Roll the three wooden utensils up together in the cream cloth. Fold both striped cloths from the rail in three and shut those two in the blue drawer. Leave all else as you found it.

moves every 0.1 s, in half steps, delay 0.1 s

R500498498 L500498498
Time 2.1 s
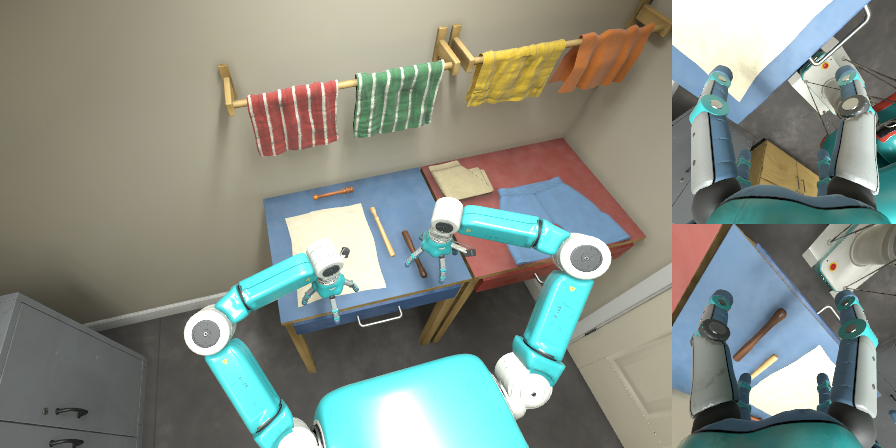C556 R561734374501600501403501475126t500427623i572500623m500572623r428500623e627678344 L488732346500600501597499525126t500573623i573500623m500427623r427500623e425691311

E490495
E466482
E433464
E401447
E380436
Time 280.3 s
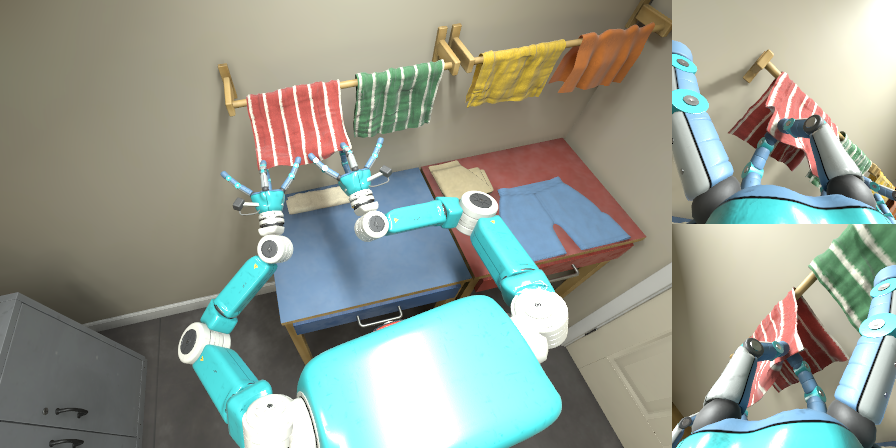C556 R500658413471455584483589542000t500499619i597500607m500512620r416500617e584696386 L450658402486455588509411456000t500500618i598500607m500487620r415500617e413716309

R506444473498500499500 L508444475
R506444475498500499500 L508442475498500499500
R507444477 L505442476
R505442476 L505444478
R505442478500500500500 L506444481
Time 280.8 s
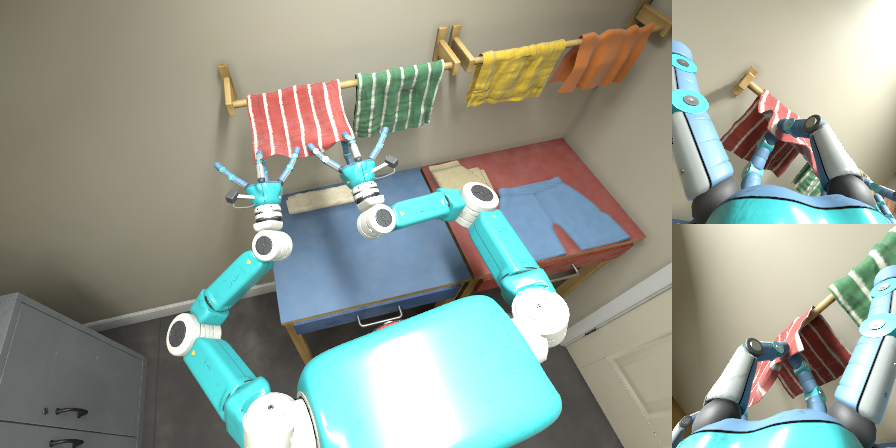C556 R502644407471456585484590541000t500499619i597500607m500512620r416500617e582688387 L452644396486456589508410457000t500500618i598500607m500487620r415500617e410706312

R504442480 L504440480498500499500
R506442481498500499500 L505440483
R505446483 L505444485
R504450487 L502450486
R503460490 L501460490
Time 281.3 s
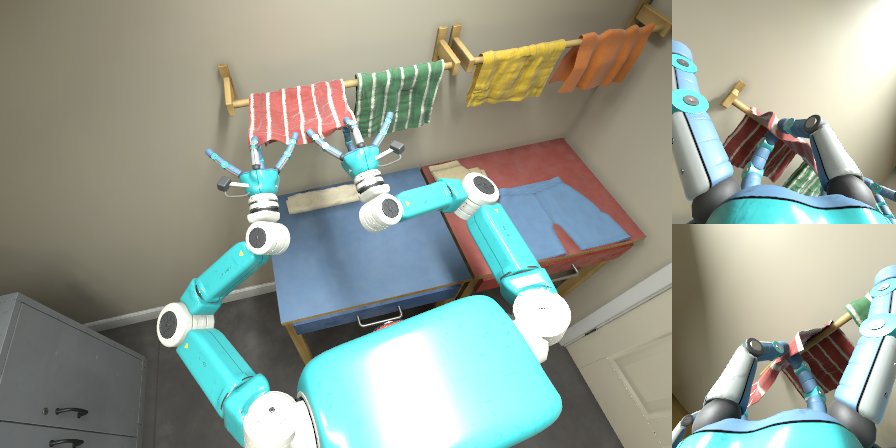C556 R503630403471458586484591539000t500499619i597500607m500512620r416500617e579679387 L453629392486457589508410458000t500500618i598500607m500487620r415500617e409694315

R502470492 L502472494
R501484496 L503484497
hold
hold
hold
hold
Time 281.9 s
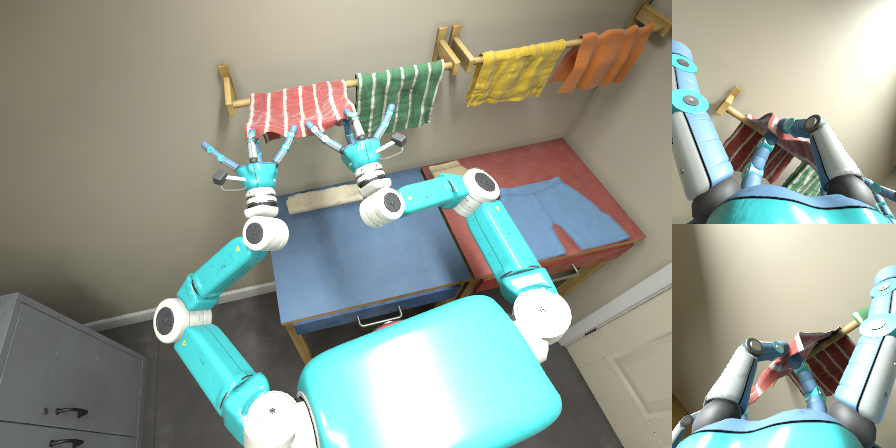C556 R503625402471458586484591539000t500499619i597500607m500512620r416500617e577675386 L453625391485457589508410458000t500500618i598500607m500487620r415500617e409690316

hold
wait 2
R502488494 L502488494
R502476492 L502476492
R503464490498498499500 L501464490498500501500e506476508
R504458489 L502456488e504472507
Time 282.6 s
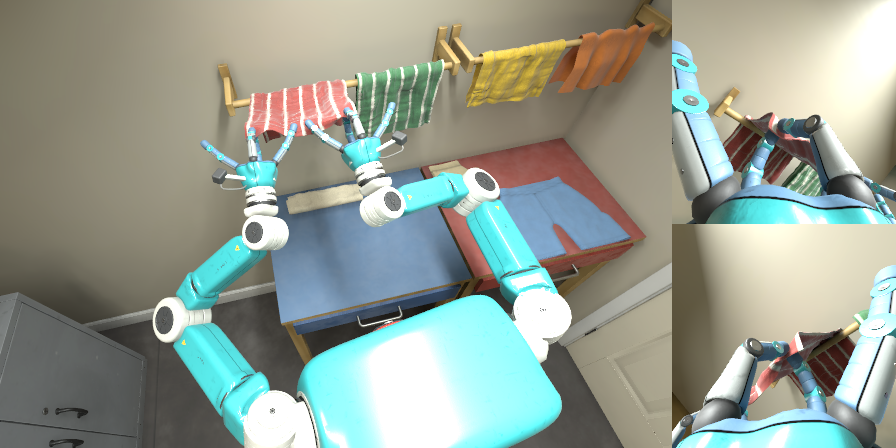C556 R503623402471457586484590540000t500499619i597500607m500512620r416500617e577674386 L453623391486457589508410458000t500500618i598500607m500487620r415500617e409688316

R504448487 L504448489
R504444487 L504444487
R504442487 L504442487
R504442487 L504442487498500499500
R504442489498500499500 L502442488
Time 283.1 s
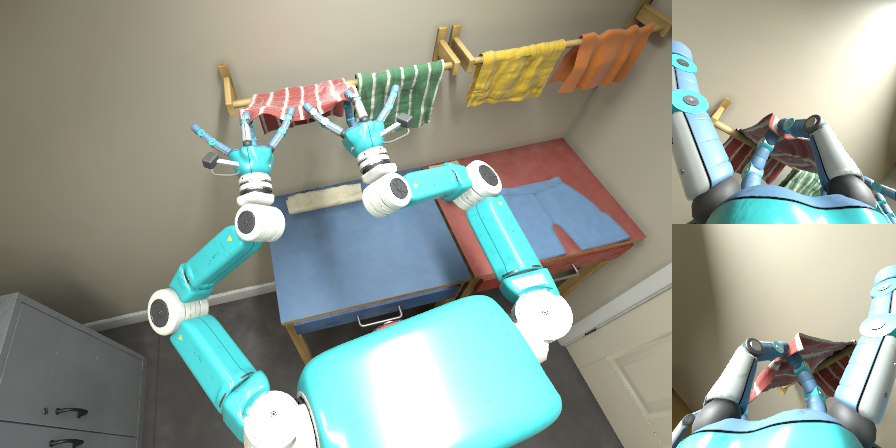C556 R504610399470459586484591538000t500499619i597500607m500512620r416500617e575665385 L454610388486458590509409459000t500500618i598500607m500487620r415500617e410678318

R502442486 L502442488
R502440486 L504442489
R504440489 L504440487
R505442489 L504440489498500499500
R504442489498500499500 L504442489e517460505
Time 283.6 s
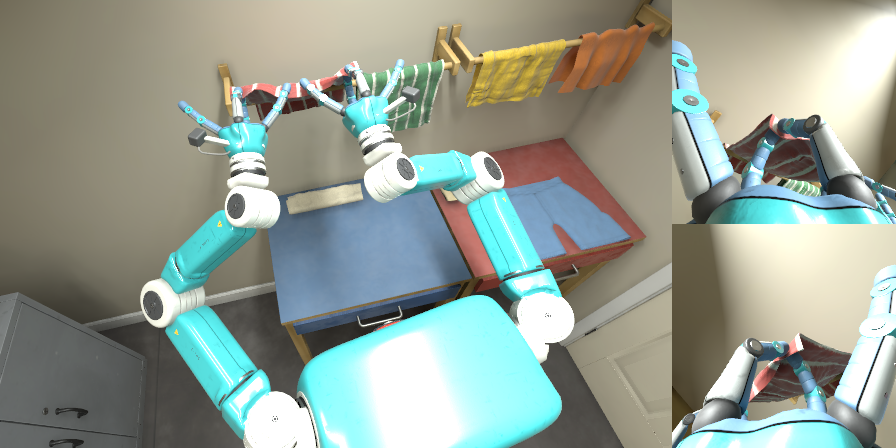C556 R504595397470460586485591538000t500499619i597500607m500512620r416500617e573655381 L455595385486459590508409460000t500500618i598500607m500487620r415500617e413666319

R504442489 L504442489
R504442489 L503444490
R504446489 L503446490
R503452490 L503452490
R502462492500500500500 L502462492
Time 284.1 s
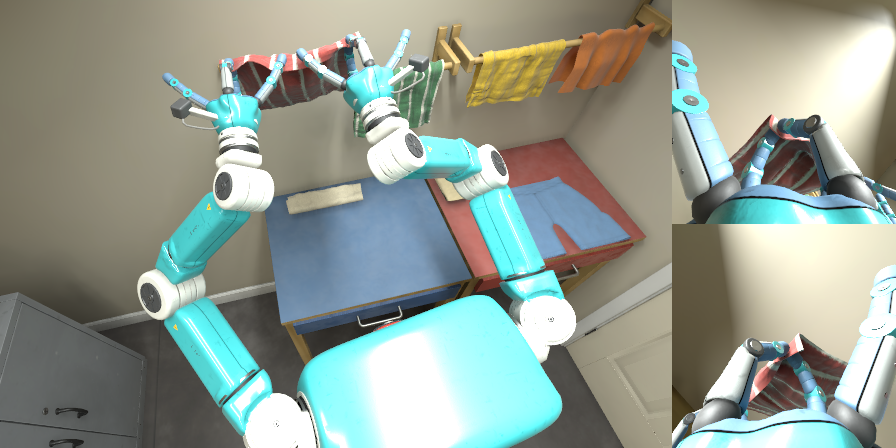C556 R505581395470461587485592537000t500499619i597500607m500512620r416500617e570645377 L455580383486460591508408461000t500500618i598500607m500487620r415500617e417655319

R502472494 L501472496498500499500
R501484496 L501484496
hold
hold
L501496498
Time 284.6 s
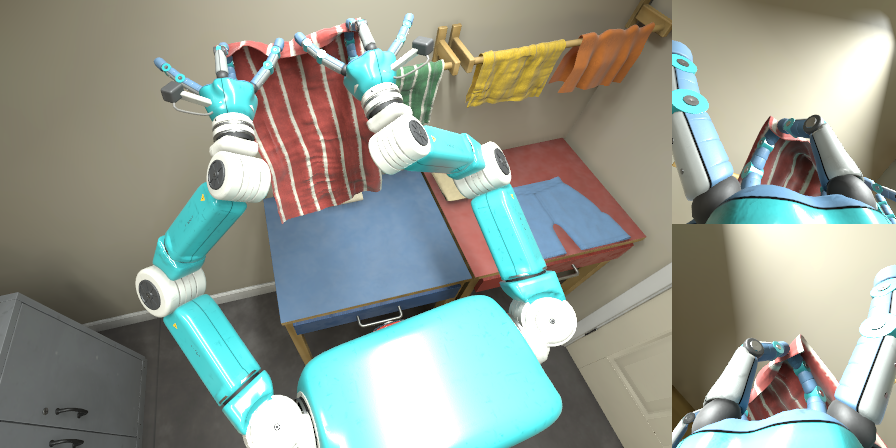C556 R505575394470461587485592536000t500499619i597500607m500512620r416500617e570641374 L455575382486461591508408462000t500500618i598500607m500487620r415500617e419651319

hold
hold
hold
hold
hold
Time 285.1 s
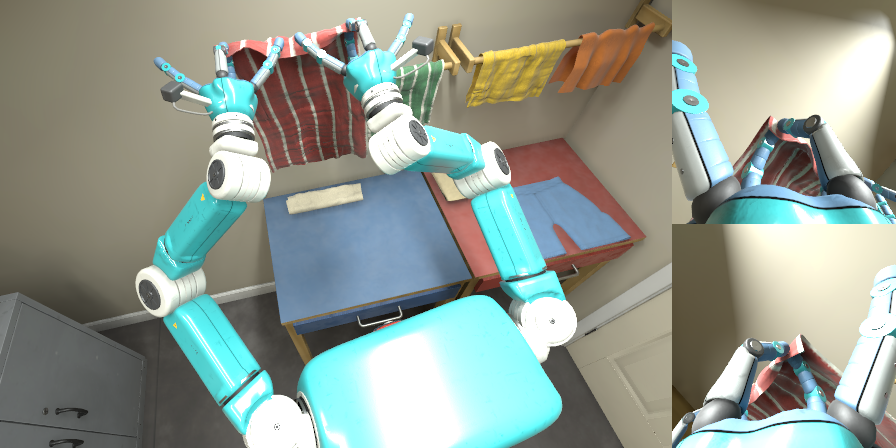C556 R505575394470461587485592536000t500499619i597500607m500512620r416500617e570641374 L455575383485461591508408462000t500500618i598500607m500487620r415500617e419650319

hold
hold
hold
hold
hold
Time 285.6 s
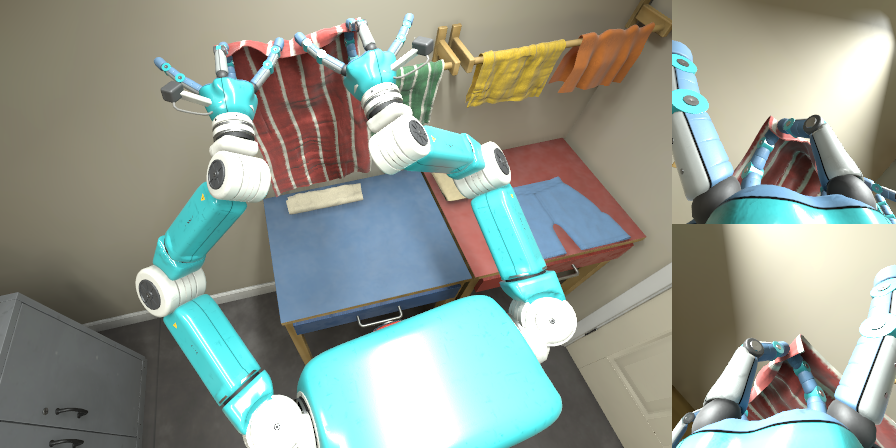C556 R505575394470461587485592536000t500499619i597500607m500512620r416500617e570641374 L455575383485461591508408462000t500500618i598500607m500487620r415500617e419651319

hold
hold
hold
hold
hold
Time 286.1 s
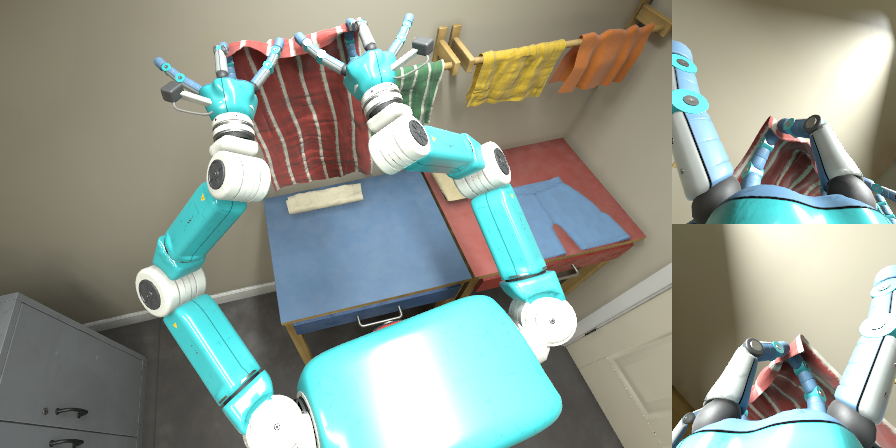C556 R505575394470461587485592536000t500499619i597500607m500512620r416500617e570641374 L455575383485461591508408462000t500500618i598500607m500487620r415500617e419651319

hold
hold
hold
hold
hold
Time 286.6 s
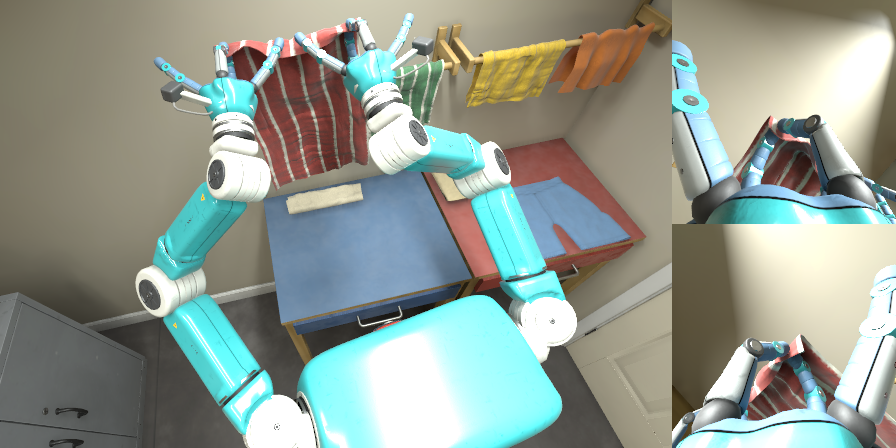C556 R505575394470461587485592536000t500499619i597500607m500512620r416500617e570641374 L455575383485461591508408462000t500500618i598500607m500487620r415500617e419651319

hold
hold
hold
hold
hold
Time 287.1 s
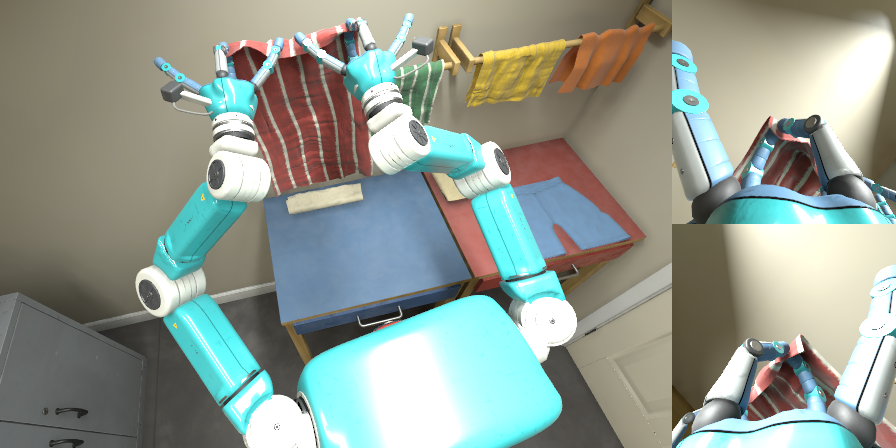C556 R505575394470461587485592536000t500499619i597500607m500512620r416500617e570641374 L455575383485461591508408462000t500500618i598500607m500487620r415500617e419651319

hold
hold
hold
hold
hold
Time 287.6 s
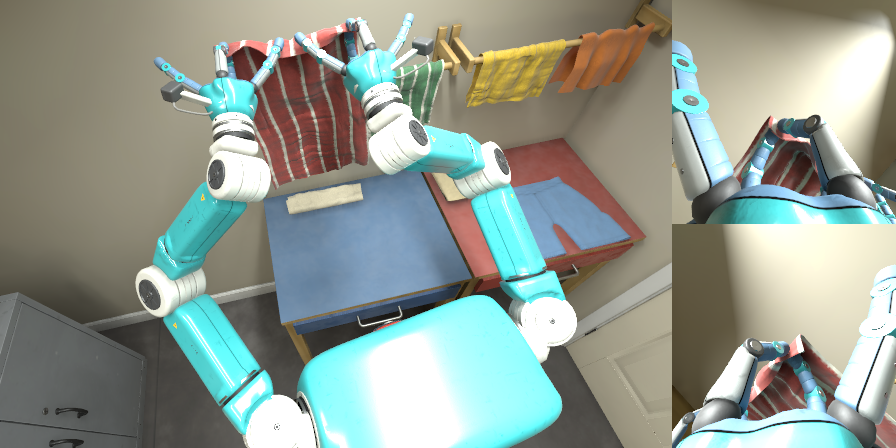C556 R505575394470461587485592536000t500499619i597500607m500512620r416500617e570641374 L455575383485461591508408462000t500500618i598500607m500487620r415500617e419651319

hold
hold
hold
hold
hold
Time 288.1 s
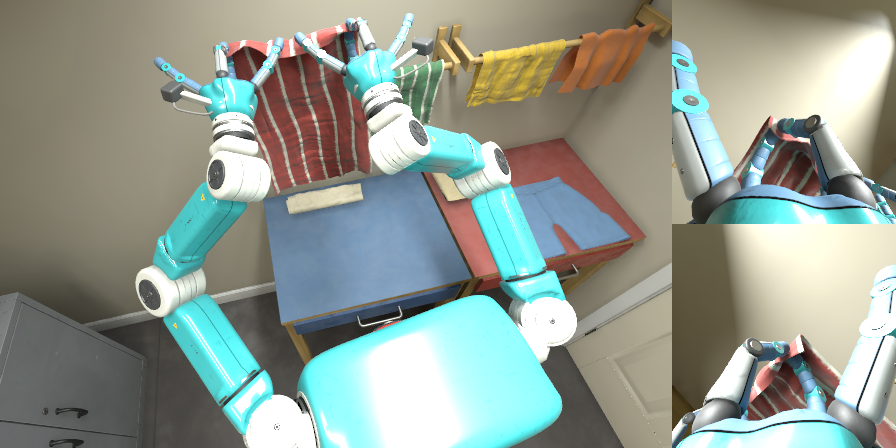C556 R505575394470461587485592536000t500499619i597500607m500512620r416500617e570641374 L455575383485461591508408462000t500500618i598500607m500487620r415500617e419651319

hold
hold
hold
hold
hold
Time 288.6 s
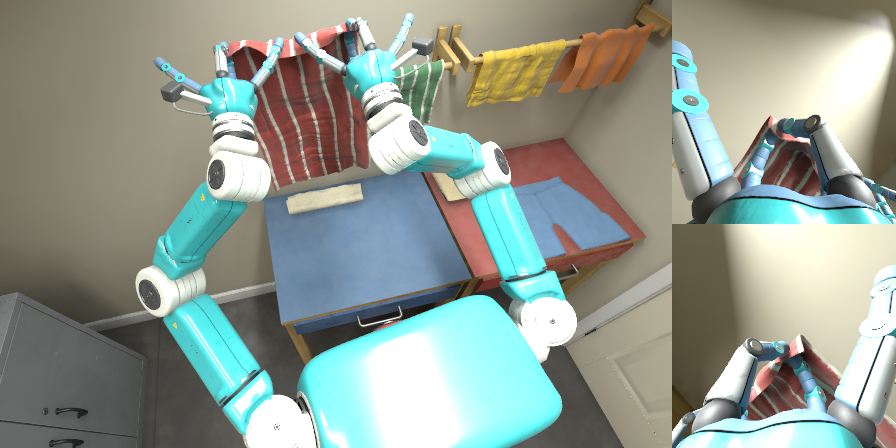C556 R505575394470461587485592536000t500499619i597500607m500512620r416500617e570641374 L455575383485461591508408462000t500500618i598500607m500487620r415500617e419651319

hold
E502507
E506530
E512562
E518592
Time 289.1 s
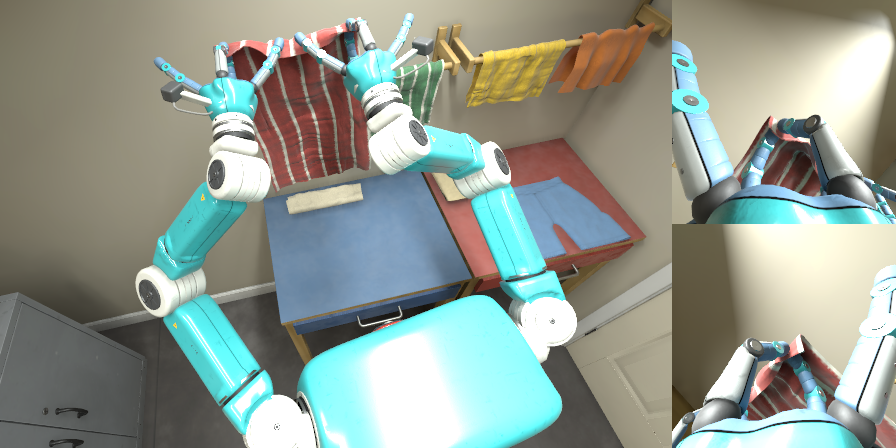C556 R505575394470461587485592536000t500499619i597500607m500512620r416500617e570641374 L455575383485461591508408462000t500500618i598500607m500487620r415500617e419651319

E522608
E521604
E516581
hold
hold
